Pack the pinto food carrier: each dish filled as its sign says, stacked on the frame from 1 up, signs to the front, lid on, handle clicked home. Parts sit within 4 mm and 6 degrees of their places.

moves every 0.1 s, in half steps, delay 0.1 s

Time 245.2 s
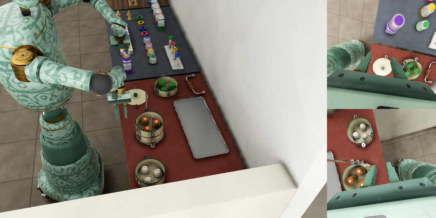C546 R456791515508590458402500482030e446701477 L446782640496598520598500519054e400705679

B523498466
B525497464
B526497462
B527496460
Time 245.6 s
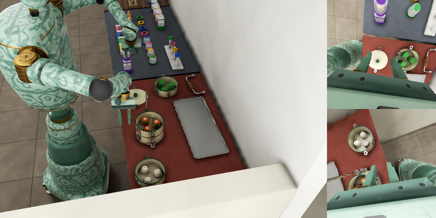C546 R461791505504590457400500492030e448701469 L463782631498598520600500510054e421705674

B528496458
B528496458
B528497458
B527497459
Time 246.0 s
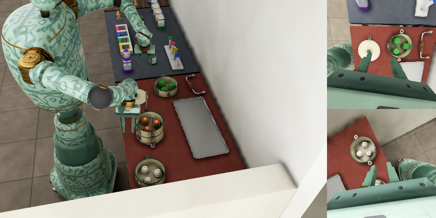C546 R466791492498590457400500505030e448701457 L484782616501598520600500497054e447705664

B526496461
B525496463
B524497464
B522498467
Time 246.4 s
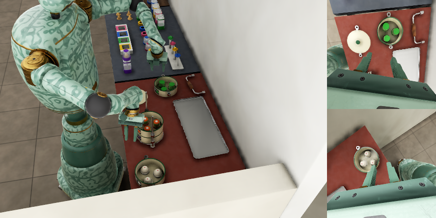C546 R469791479493590458401500516030e447701447 L502782600503598520599500486054e471705652

B520498471
B518498475
B515498478
B511498483
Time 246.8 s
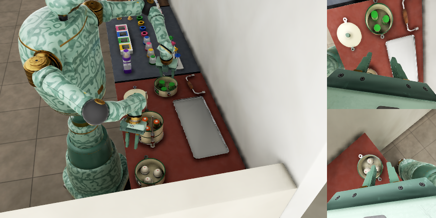C546 R471791470490590459403500525030e446701439 L514782587505598520597500477054e488705642

B508499488
B505500492
hold
hold
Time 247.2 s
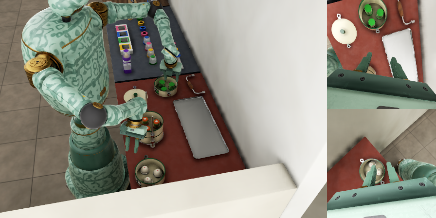C546 R471791465488590459404500529030e445701436 L519782581506598520596500473054e495705636

hold
hold
hold
R500502500
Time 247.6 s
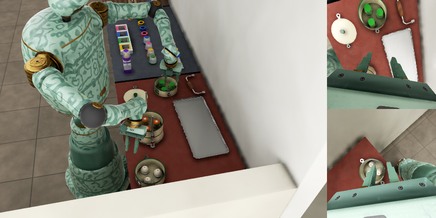C546 R471791465488590459404500529030e445701436 L519782581506598519596500473054e495705636

R501514498504494499500
R503530495509488498500
R504544493516482496500
R506552491519476497500
